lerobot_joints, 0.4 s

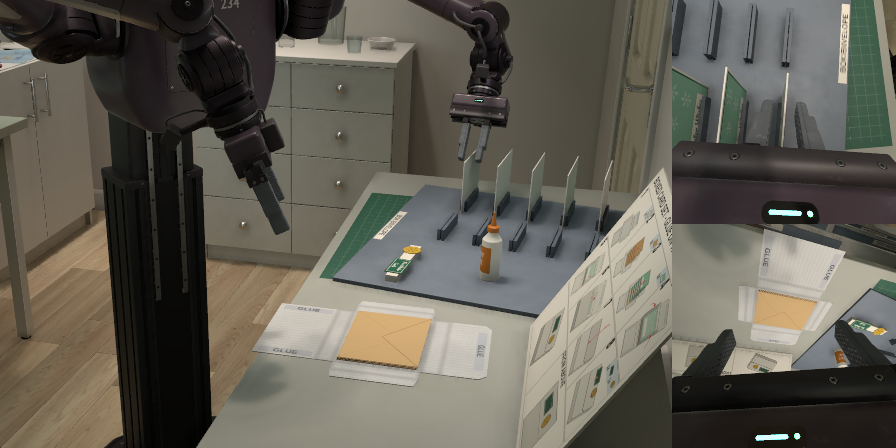R joints 126 45 -122 122 -50 11 109, 456 -89 204, 20 33 -92, -86 51 0, 110. L joints 69 125 -93 101 -62 42 -169, 221 529 119, 29 -49 -82, -86 -52 1, 24. Torso joints 734. Base. Camera 1375 -699 600, -74 57 -36, 61 79 2
{"right_j1.pos": 126.0, "right_j2.pos": 45.5, "right_j3.pos": -122.0, "right_j4.pos": 122.0, "right_j5.pos": -49.9, "right_j6.pos": 11.5, "right_j7.pos": 109.2, "right_grip.pos": 100, "left_j1.pos": 69.0, "left_j2.pos": 125.0, "left_j3.pos": -92.7, "left_j4.pos": 101.0, "left_j5.pos": -61.8, "left_j6.pos": 42.1, "left_j7.pos": -168.8, "left_grip.pos": 22, "t1.pos": 733.8, "forward.pos": 0.0, "left.pos": 0.0, "turn_left.pos": 0.0}

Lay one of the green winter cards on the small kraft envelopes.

{"right_j1.pos": 126.0, "right_j2.pos": 45.4, "right_j3.pos": -122.0, "right_j4.pos": 121.9, "right_j5.pos": -49.8, "right_j6.pos": 11.5, "right_j7.pos": 109.2, "right_grip.pos": 100, "left_j1.pos": 69.1, "left_j2.pos": 125.0, "left_j3.pos": -93.2, "left_j4.pos": 101.1, "left_j5.pos": -61.1, "left_j6.pos": 41.6, "left_j7.pos": -168.8, "left_grip.pos": 0, "t1.pos": 733.8, "forward.pos": 0.0, "left.pos": 0.0, "turn_left.pos": 0.0}
